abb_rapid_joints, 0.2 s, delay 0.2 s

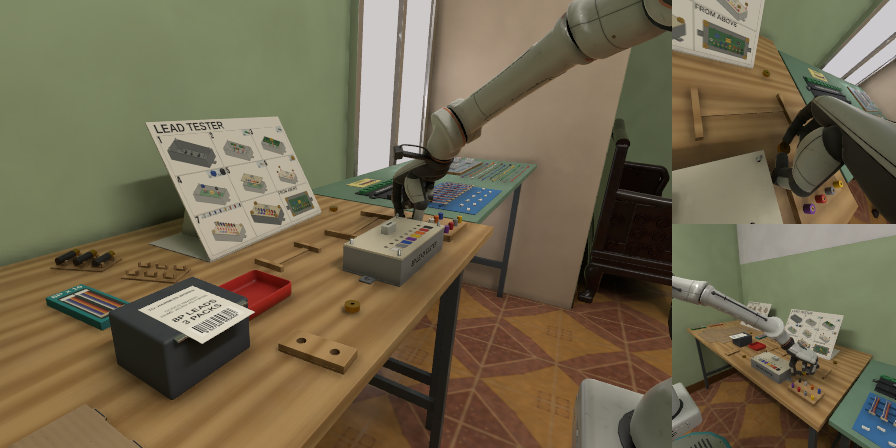R joints 36 14 106 -21 25 14, 583 -376 20, 3 -3 -100, 72 -69 4, 8, tips 24 45 154, 25 87 156, 9 63 90, -14 59 81, -31 59 73. Torso joints 319. Base. Camera 255 513 317, 49 -82 -31, -85 -52 2
MoveAbsJ [35.7,13.5,106.1,-20.8,25.1,13.6], vmax, fine, tool0;
g_MoveTo 8.4;
Set_thumb [24.2,44.8,154.1];
Set_index [25.0,86.5,156.4];
Set_middle [9.0,62.6,90.2];
Set_ring [-14.4,58.8,80.5];
Set_little [-31.0,59.3,73.1];
Set_torso [319.5];
Set_base [0.0,0.0,0.0];

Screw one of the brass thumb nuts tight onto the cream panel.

MoveAbsJ [36.0,6.6,106.0,-6.9,32.5,-9.9], vmax, fine, tool0;
g_MoveTo 0.0;
Set_thumb [25.3,49.0,152.3];
Set_index [25.3,82.1,154.7];
Set_middle [9.0,64.0,89.0];
Set_ring [-14.3,60.6,79.3];
Set_little [-30.4,59.3,72.6];
